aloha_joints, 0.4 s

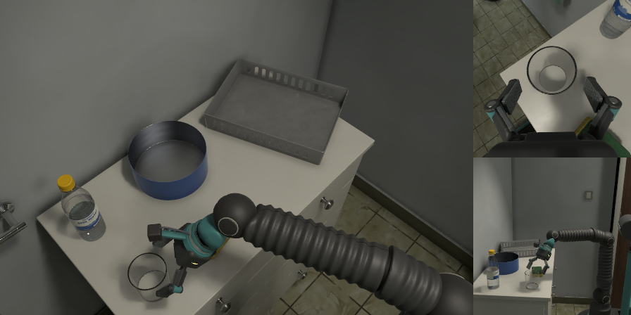R joints -23 -5 93 26 56 140, 506 284 891, 38 56 -73, 82 -57 0, 96. Torso joints 132. Camera 157 412 1720, 42 -43 -80, -71 -71 0
[-0.405, -0.085, 1.627, 0.456, 0.983, 2.445, 1.00, 0.132]

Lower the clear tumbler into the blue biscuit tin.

[-0.436, -0.039, 1.650, 0.455, 0.908, 2.443, 0.58, 0.132]
